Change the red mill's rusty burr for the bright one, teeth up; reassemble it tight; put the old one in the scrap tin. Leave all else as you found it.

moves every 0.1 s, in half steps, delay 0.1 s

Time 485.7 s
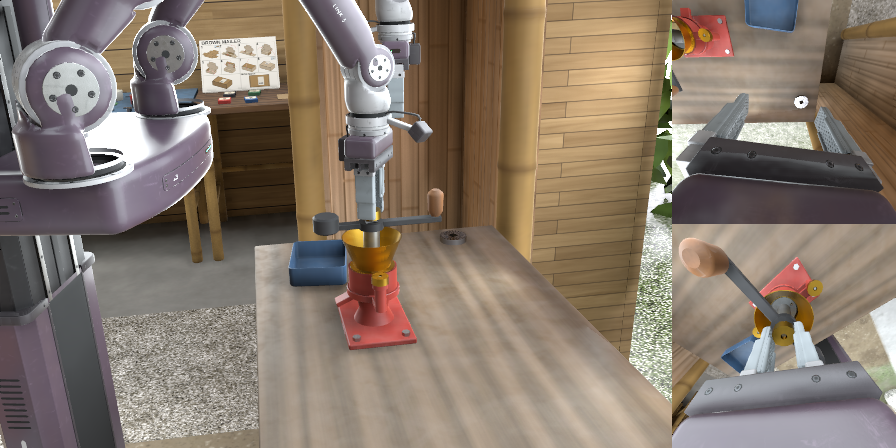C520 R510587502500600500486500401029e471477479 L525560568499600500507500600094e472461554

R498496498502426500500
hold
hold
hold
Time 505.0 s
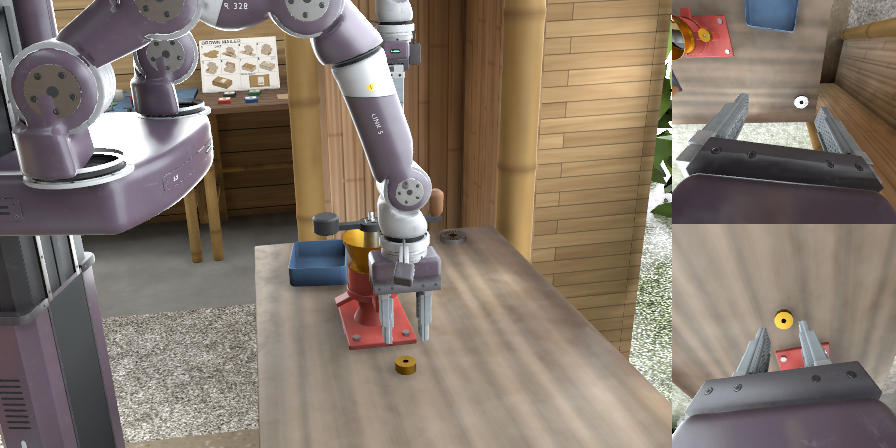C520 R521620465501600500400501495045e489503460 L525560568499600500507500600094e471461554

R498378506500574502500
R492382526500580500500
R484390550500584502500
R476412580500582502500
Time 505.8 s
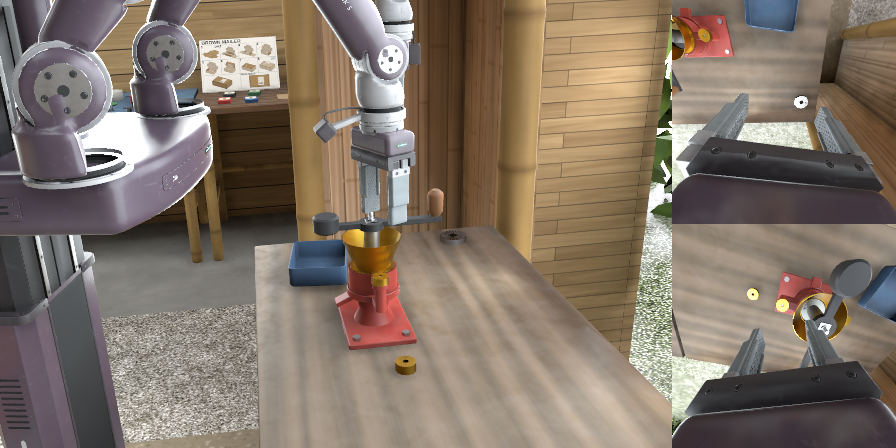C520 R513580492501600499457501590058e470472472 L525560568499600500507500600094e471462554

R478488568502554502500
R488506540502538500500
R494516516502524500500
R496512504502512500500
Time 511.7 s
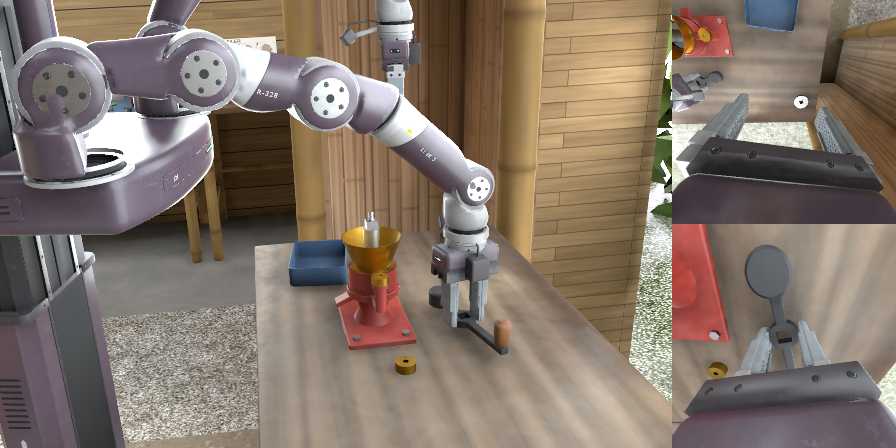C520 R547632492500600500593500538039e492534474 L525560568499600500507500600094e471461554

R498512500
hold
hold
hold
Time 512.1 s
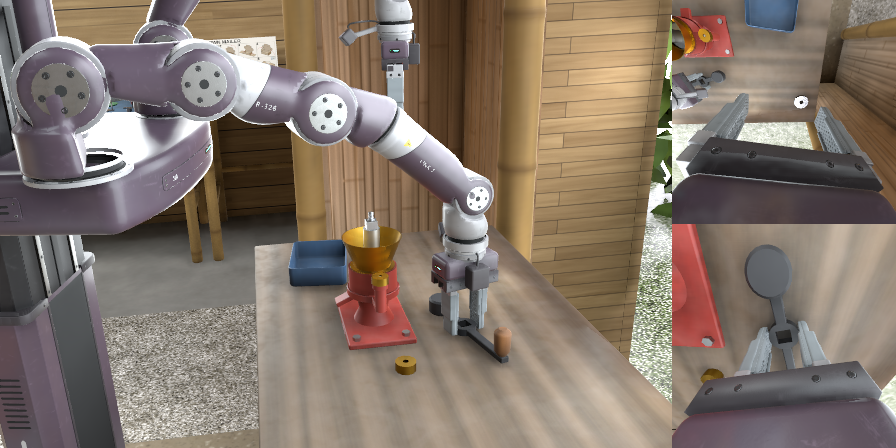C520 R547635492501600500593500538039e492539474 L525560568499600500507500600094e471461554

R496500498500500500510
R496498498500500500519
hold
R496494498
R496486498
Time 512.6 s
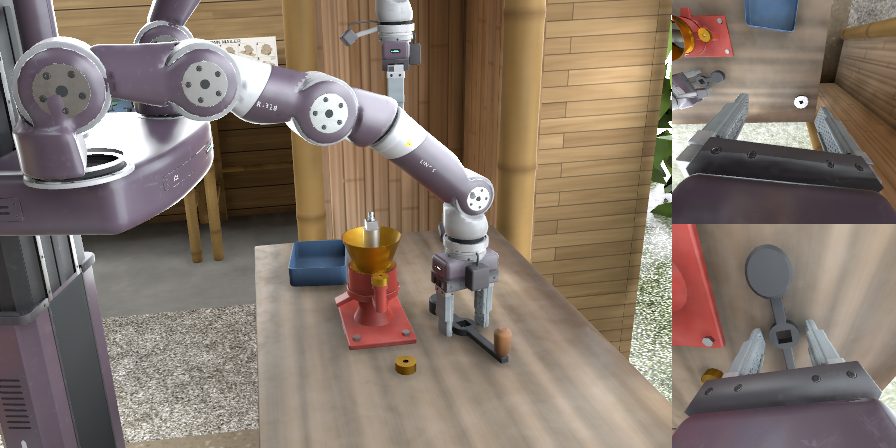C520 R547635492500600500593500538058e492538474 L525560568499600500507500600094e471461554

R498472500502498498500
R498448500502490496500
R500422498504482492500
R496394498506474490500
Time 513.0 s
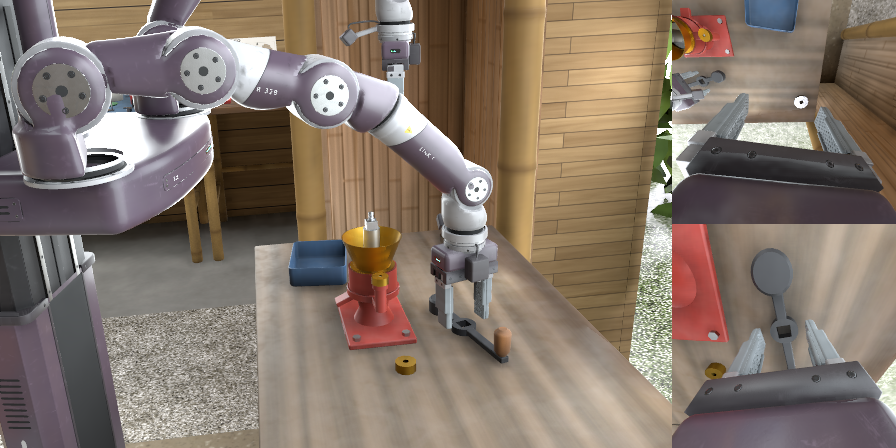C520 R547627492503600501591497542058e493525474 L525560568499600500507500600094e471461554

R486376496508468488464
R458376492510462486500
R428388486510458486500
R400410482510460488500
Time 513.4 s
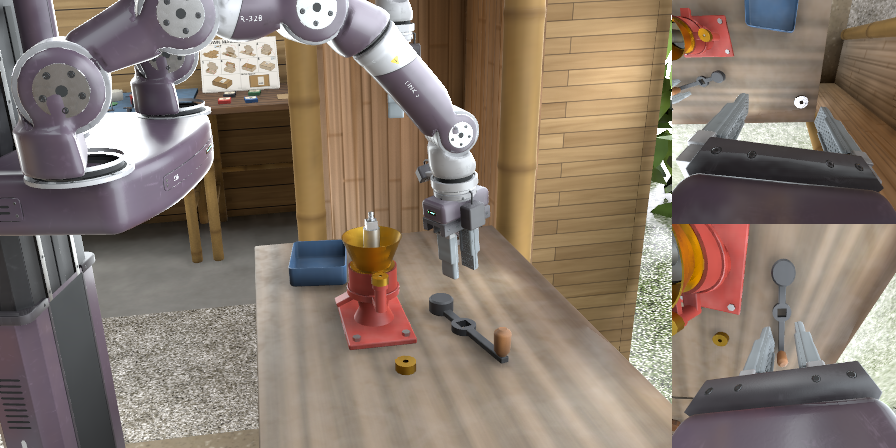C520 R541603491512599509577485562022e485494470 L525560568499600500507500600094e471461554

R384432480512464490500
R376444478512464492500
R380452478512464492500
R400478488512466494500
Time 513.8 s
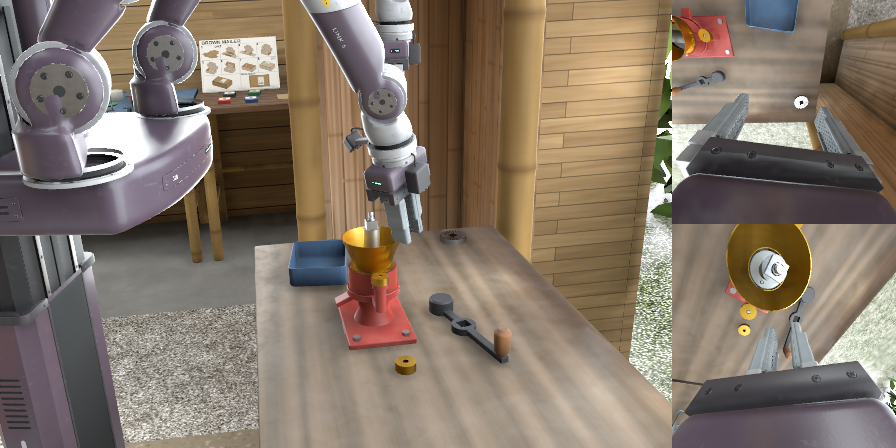C520 R518589488516596522555473579022e468475463 L525560568499600500507500600094e471462554

R428506500512468494500
R460526510510476498500
R484532512508484500500
R496522506504492500500
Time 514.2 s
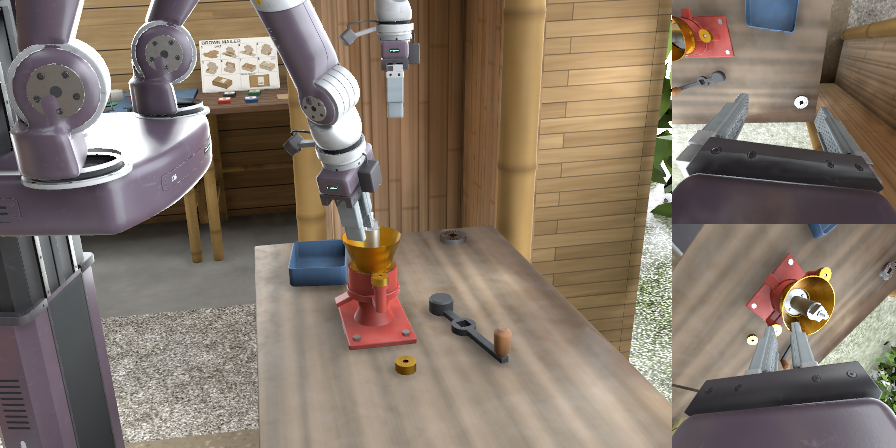C520 R505590488515594531539465585022e462477460 L525560568499600500507500600094e471462554

hold
hold
hold
hold
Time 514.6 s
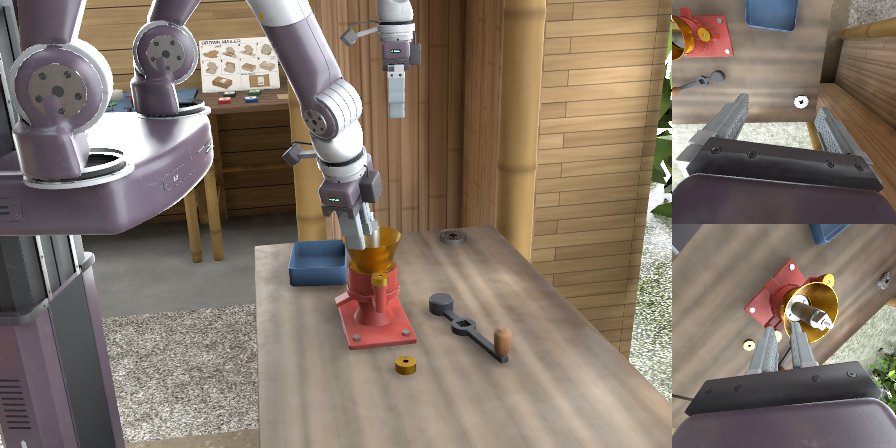C520 R505593489514593533536464586022e462480460 L525560568499600500507500600094e471462554

hold
hold
hold
R500514506500498500500
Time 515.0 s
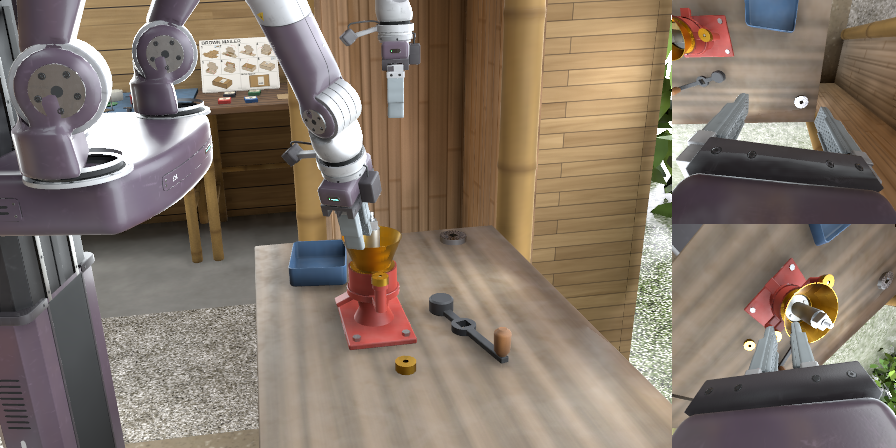C520 R505593489514593533536464586022e462480460 L525560568499600500507500600094e471462554

R502532512
R502540516
R504536514
R502522508
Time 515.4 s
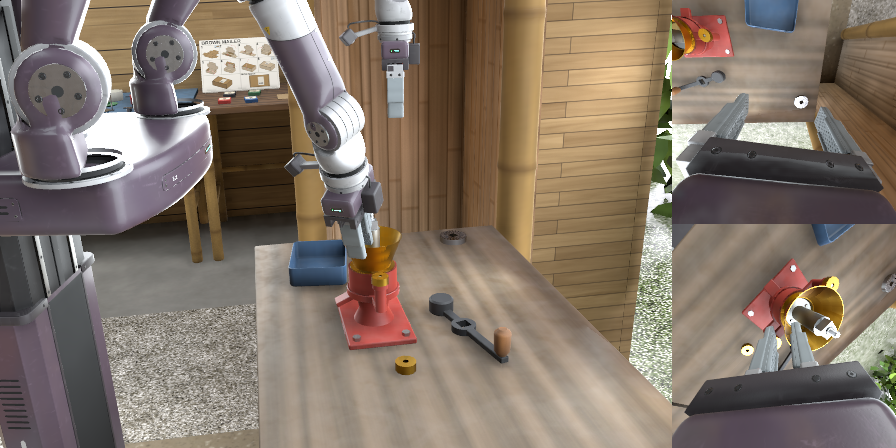C520 R506598491513593534535464586022e465485462 L525560568499600500507500600094e471462554

hold
hold
hold
hold
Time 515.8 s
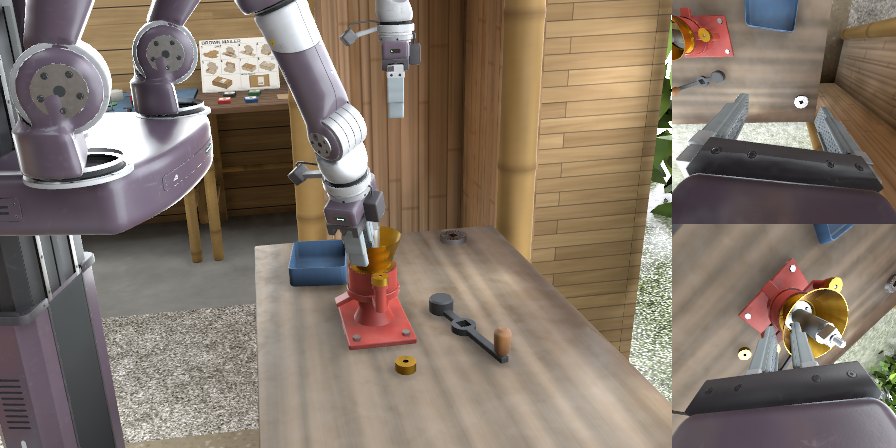C520 R507601493514593534535464586022e465487463 L525560568499600500507500600094e471462554

R498500500498500500495
hold
R498498498500500500495
hold
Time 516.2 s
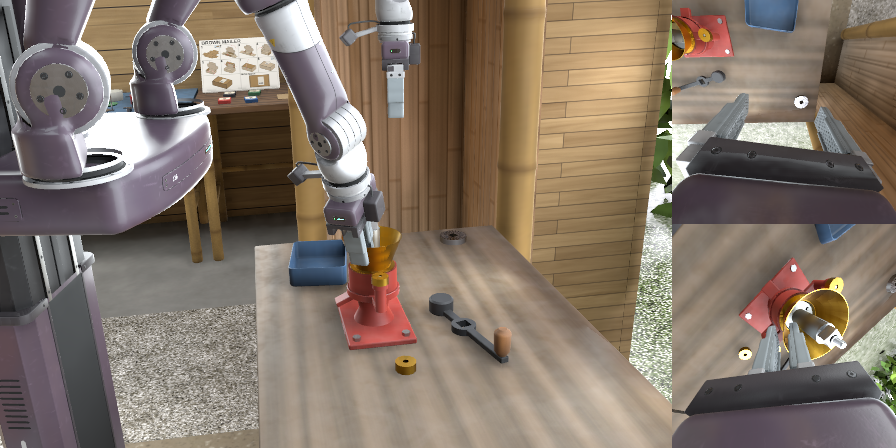C520 R507601493514594533535465587013e466487463 L525560568499600500507500600094e471462554

R498498498500500500496
hold
R498498500500500500497
R498498500
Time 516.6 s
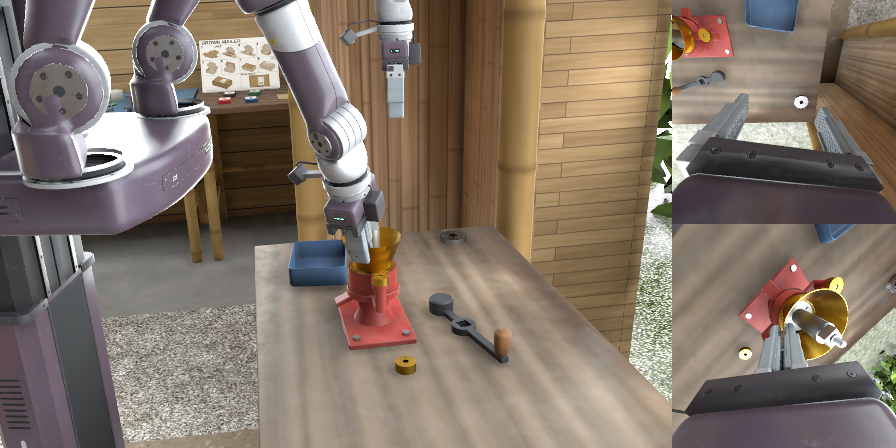C520 R507601493514593533535464587005e466487463 L525560568499600500507500600094e471462554

hold
hold
hold
hold
R498482498
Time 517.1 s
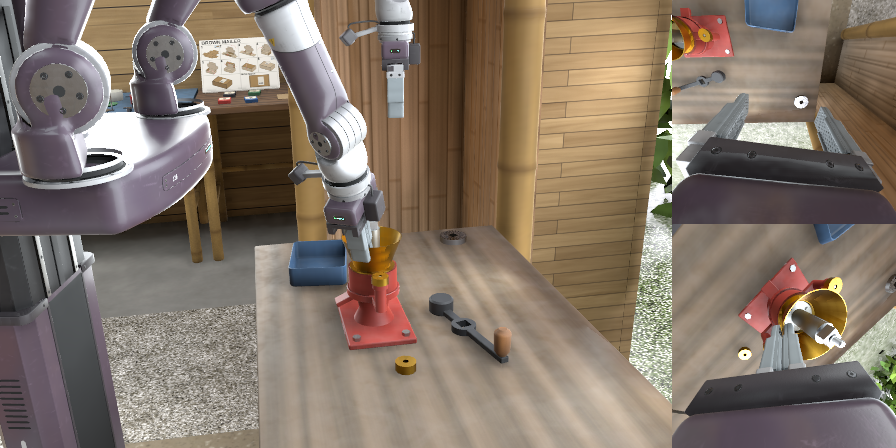C520 R507601493514593533535464586005e466487463 L525560568499600500507500600094e471462554

R498460498
R498430498
R498406500
R498396500
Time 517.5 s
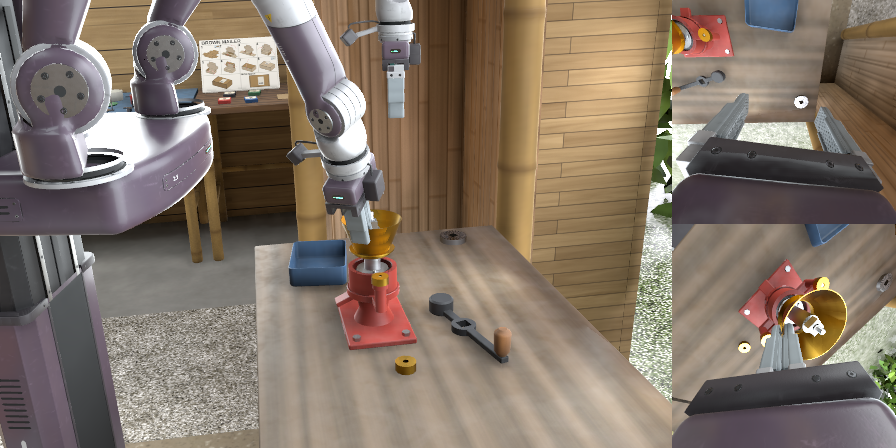C520 R507591493514593533535465587005e464481463 L525560568499600500507500600094e471462554

R498398498502500500500
R496412488
R492436474
R484484448
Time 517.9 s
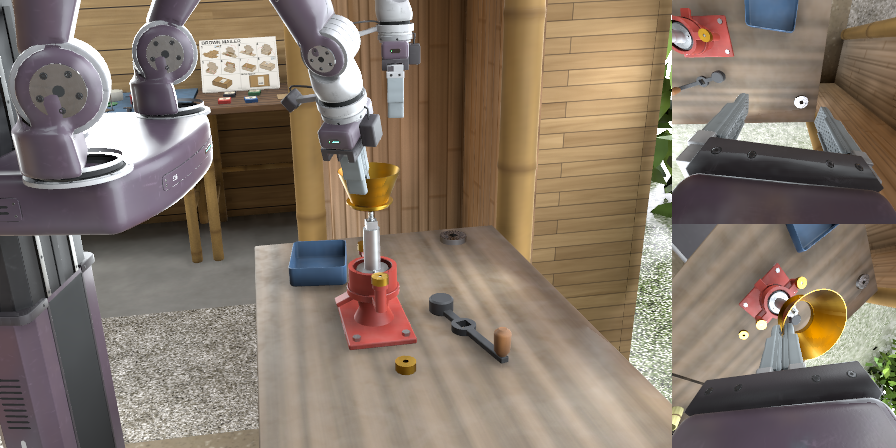C520 R506571491514593533535464586005e456466460 L525560568499600500507500600094e471462554

R476530426
R470562408
R468576398
R466580396
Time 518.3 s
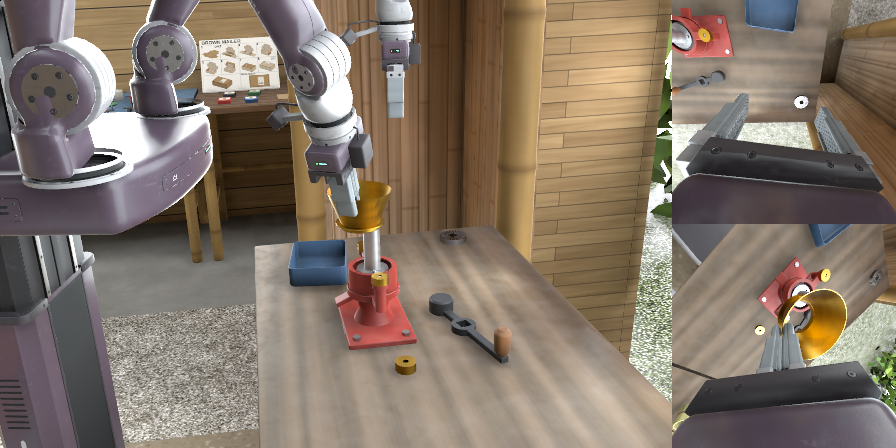C520 R500581472514593534535463586005e455469450 L525560568499600500507500600094e471462554

R464582398
R466590404
R472600416
R478612438
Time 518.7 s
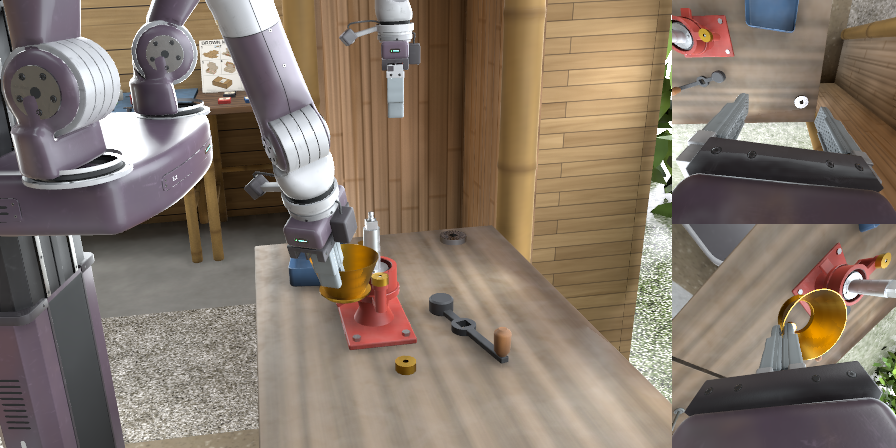C520 R495597455514593534535463586005e457479442 L525560568499600500507500600094e471462554

R484618458
R488604478
R494580492e526568488
R496552498
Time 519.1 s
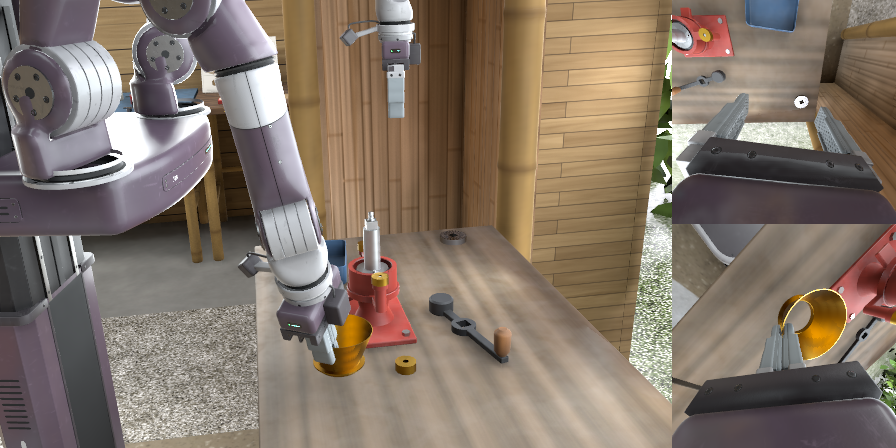C520 R493622447514593534535464586005e464502434 L525560568499600500507500600094e471462554

R498530500
R500512498
hold
hold
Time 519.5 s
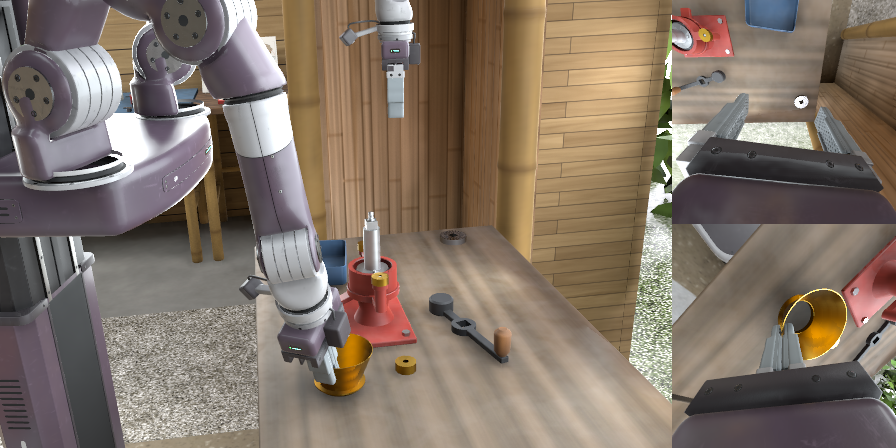C520 R493626447514593534535463586005e465506433 L525560568499600500507500600094e471462554

hold
R498500500498500502510
R498500500498500502505
R498498500500500500507
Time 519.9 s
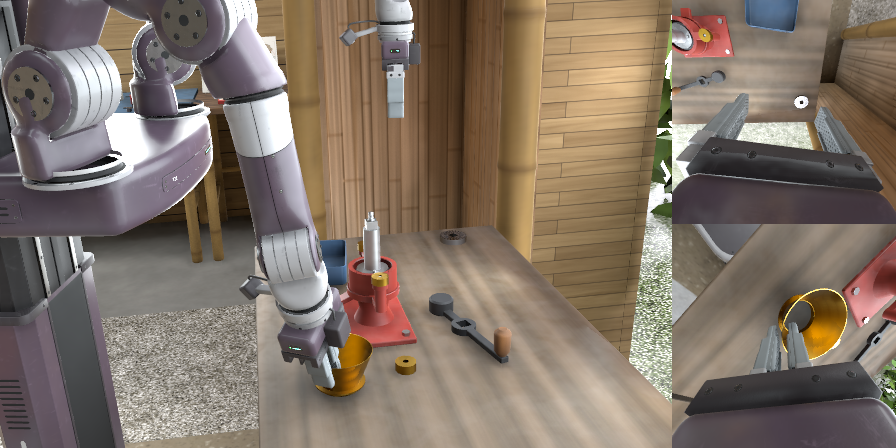C520 R493626447514593533536464586010e465506433 L525560568499600500507500600094e471462554

hold
R498498500
hold
R498498500
R498492498
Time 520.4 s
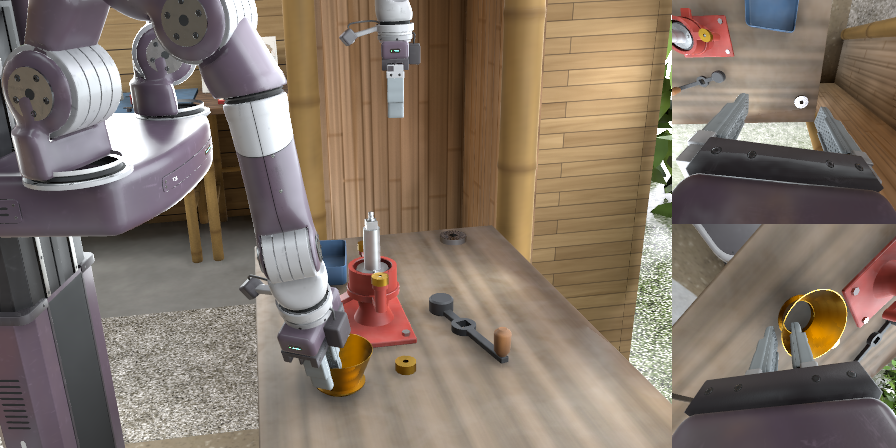C520 R493626447514593533535464586022e465506433 L525560568499600500507500600094e471462554

R496482494
R494472490
R494464490500502500500
R496454496500512506500
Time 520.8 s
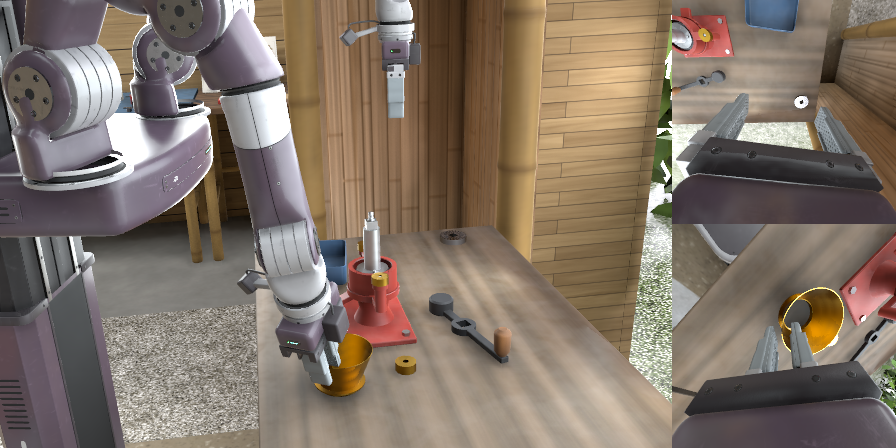C520 R492622445514593533535464586022e464501433 L525560568499600500507500600094e471462554

R498448510498526512500
R508442546498538516500
R516440582498546518500
R522436604496550518500
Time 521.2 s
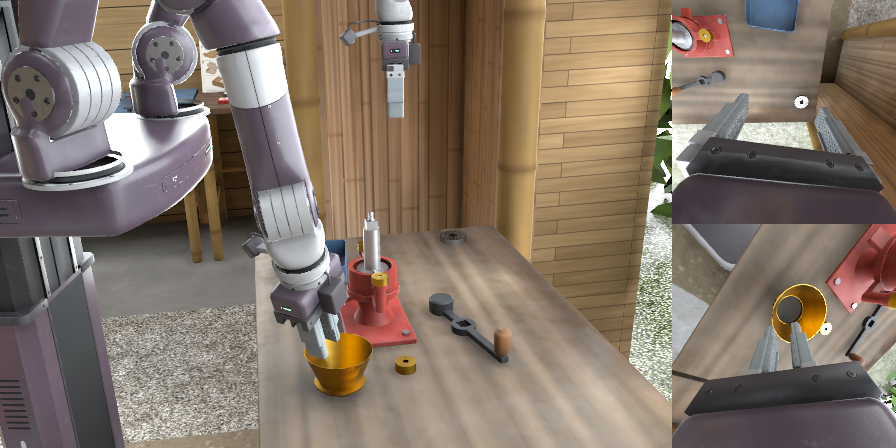C520 R493611451513595529556469577022e465489441 L525560568499600500507500600094e471462554

R524434612496552518500
R524434612498554518500
R524436610498552516500
R522442600498546514500
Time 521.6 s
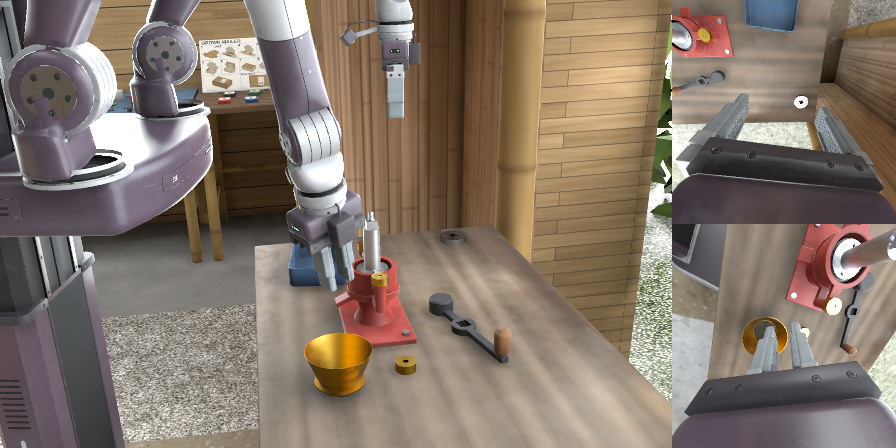C520 R498597474510597521584480550022e471474460 L525560568499600500507500600094e471462554

R518448590498542512500
R518450588498540510500
R518448590498542510500
R520444592496544510500
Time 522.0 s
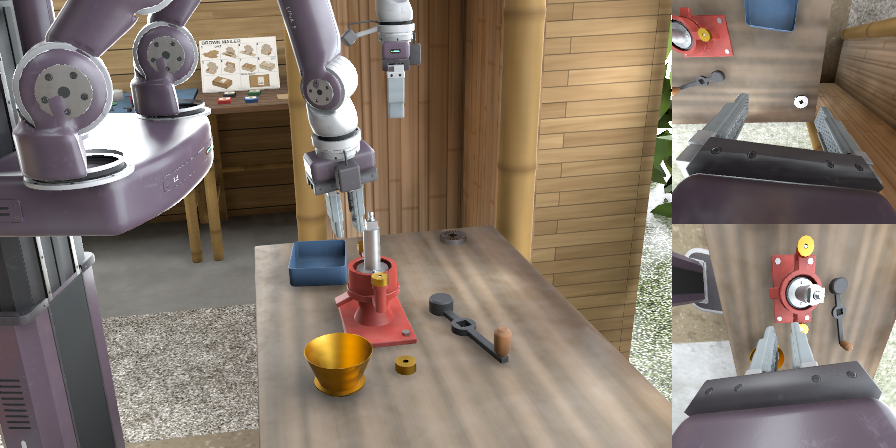C520 R502587491507598517596488526022e470468470 L526560568499600500507500600094e471462554

R520448596494550510500
R522460600492558512515
R518498584492562510500
R510546556492564508500
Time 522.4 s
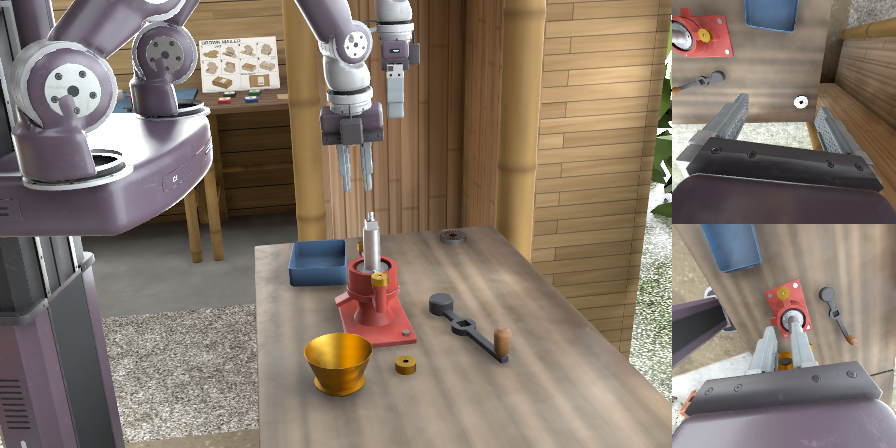C520 R506577512504599509600497491036e466468481 L525560568499600500507500600094e471462554

R504586526494560508500
R498604506494552506500
R496590496496540502500
R496560496498526500500
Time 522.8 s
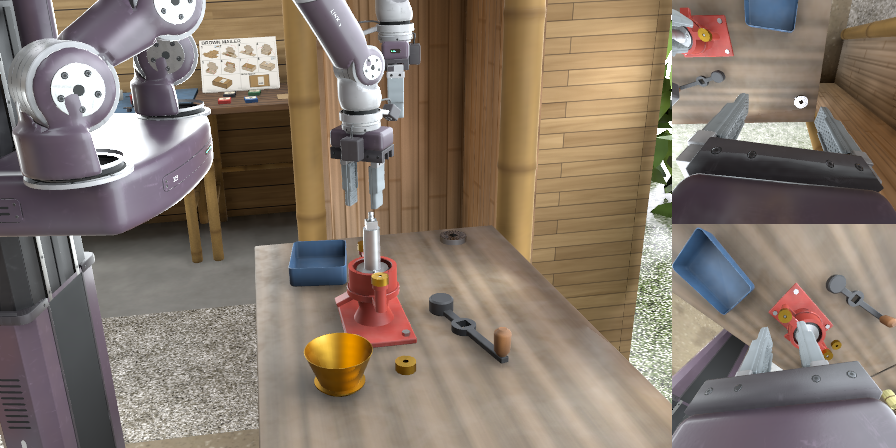C520 R508594520500600501585500448037e473485492 L526560568499600500507500600094e471462554

R496530496498514500500
R496512496
hold
hold
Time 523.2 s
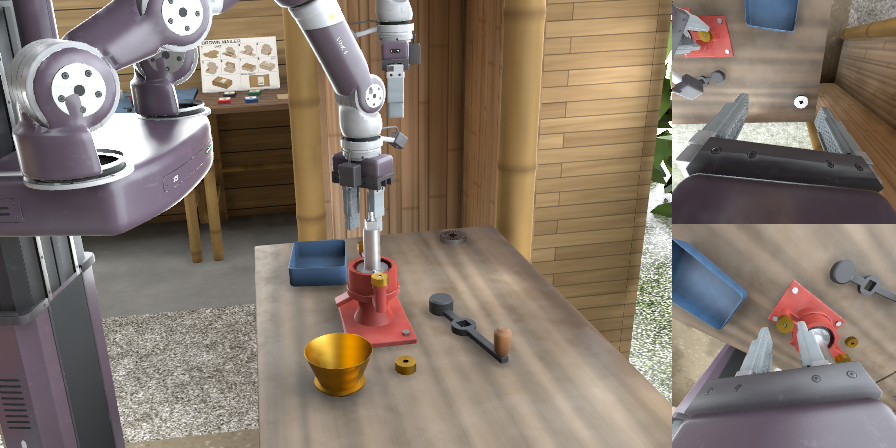C520 R508600519500600499580500440037e474489493 L525560568499600500507500600094e471462554

R498498498502500500500
hold
hold
R498512498500502500500
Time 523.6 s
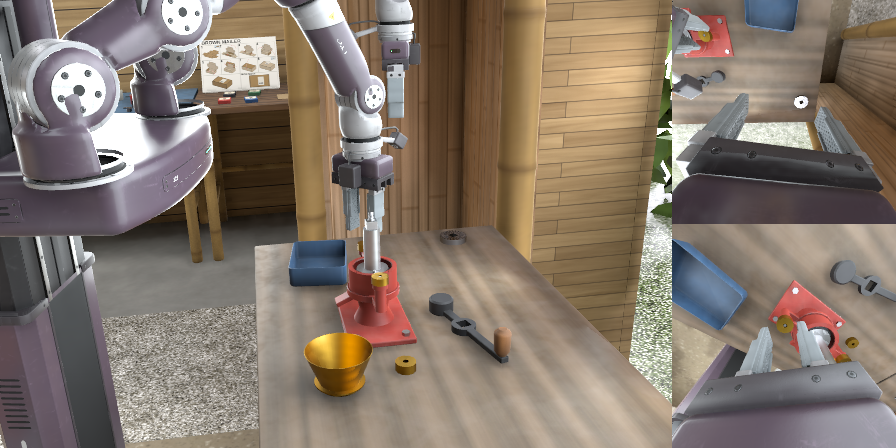C520 R508600519500600500580500440037e474488493 L525560568499600500507500600094e471462554

R500526498500504500500
R500534498500504500500
R500532498502504498500
R498520498502504498500
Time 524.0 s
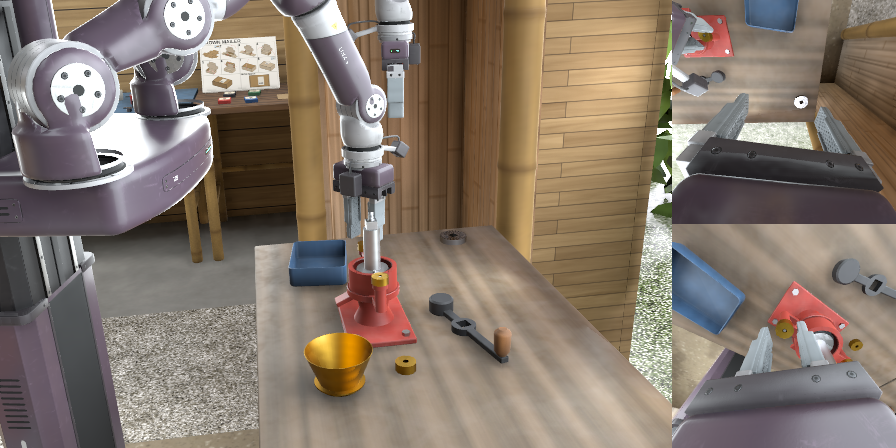C520 R508606519500600500579500438037e476493494 L525560568499600500507500600094e471462554

R498504498500502500476
R498498498
hold
hold
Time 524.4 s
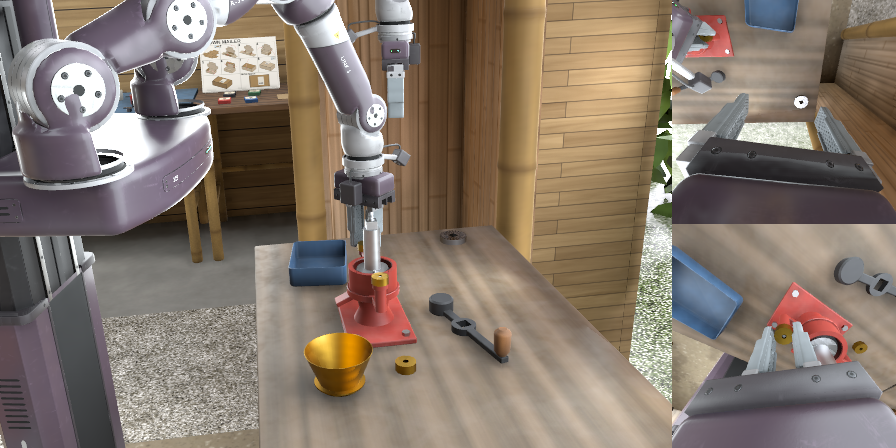C520 R508608519500600500578500437026e476494494 L525560568499600500507500600094e471462554

R498498498500492500500
R498498498500450500500
R498498498502404498500
R498498498502382498500
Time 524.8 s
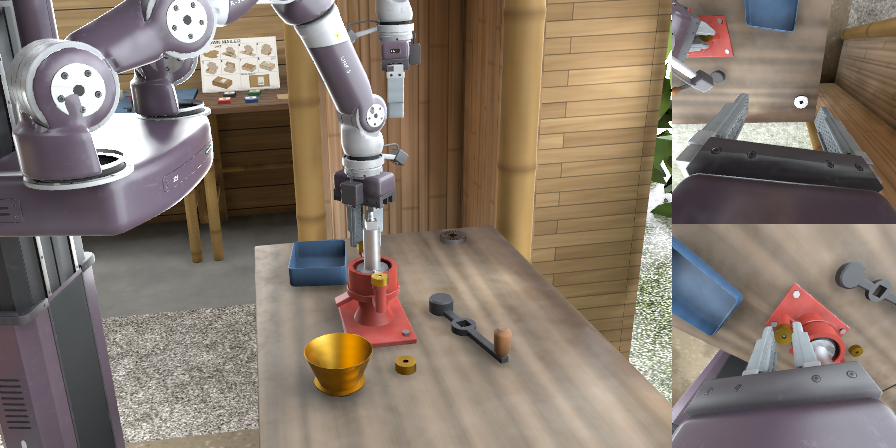C520 R508608519500600500591500458026e476494494 L525560568499600500507500600094e471462554

R498498498500378498500
R498498498500378498500
R498498498500378498500
R498498498500378498500
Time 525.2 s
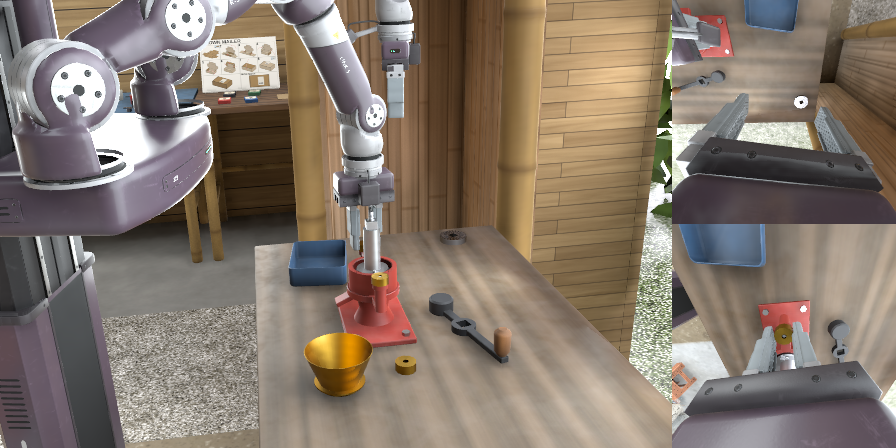C520 R508608519500600500594500533026e476494494 L525560568499600500507500600094e471462554

R500498498500376498500
R500498498502376498500
R500496498502378498500
R500496498502378498500
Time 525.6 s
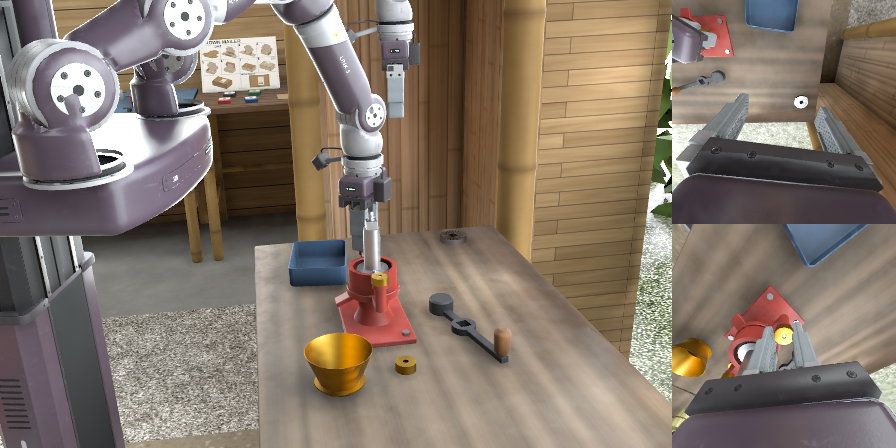C520 R508608519500600500522500598026e476494494 L525560568499600500507500600094e471462554

R500496500502378498500
R500496500502378498500
R500496500502378498500
R500496500502378500500
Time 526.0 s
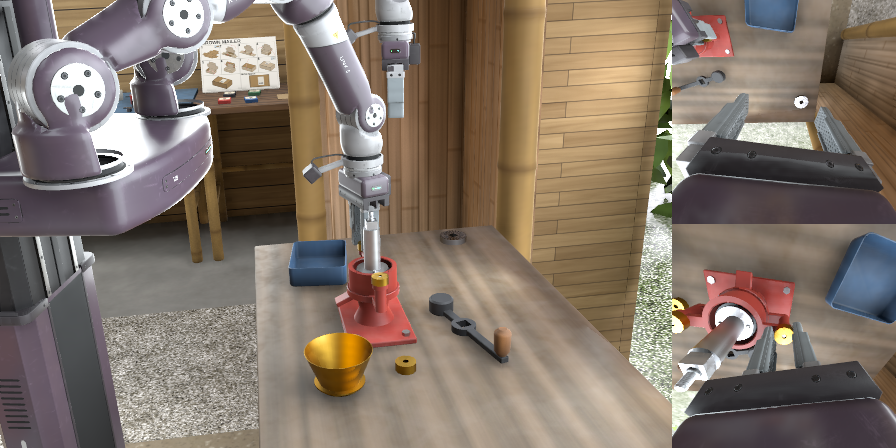C520 R508608519500600500447500585026e476494494 L525560568499600500507500600094e471462554

R500496500500378500500
R500496500500376498500
R498496500502376498500
R498496500502378500500
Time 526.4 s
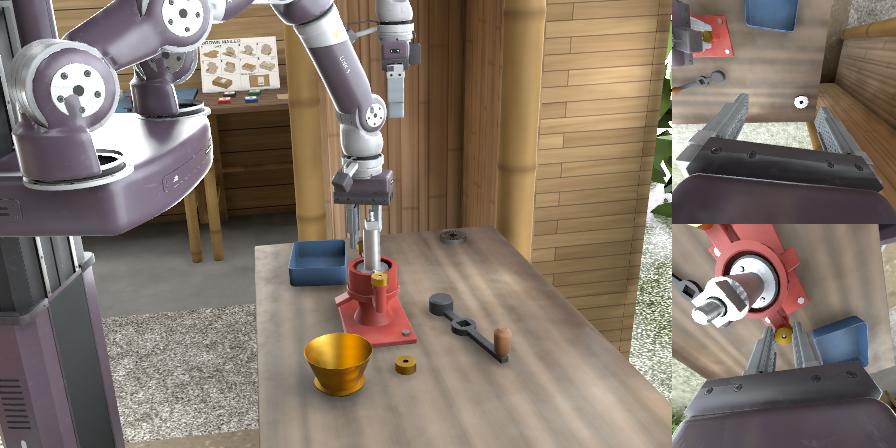C520 R508608519500600500400500499026e476494494 L525560568499600500507500600094e471462554

R498496500502378498500
R498496500500378498500
R498496500500378498500
R498496500502376498500
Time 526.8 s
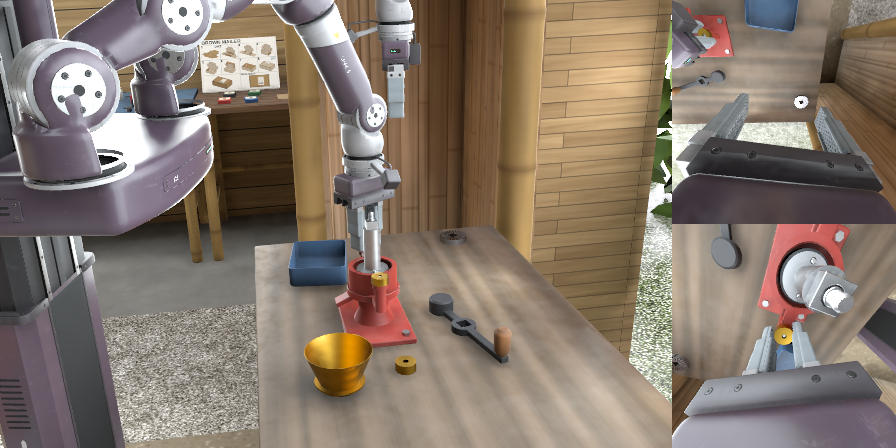C520 R508608519500600500437500422026e476494494 L525560568499600500507500600094e471462554

R496496500502376500500
R496496500502378500500
R496496500502386500500
R496496500502428500500
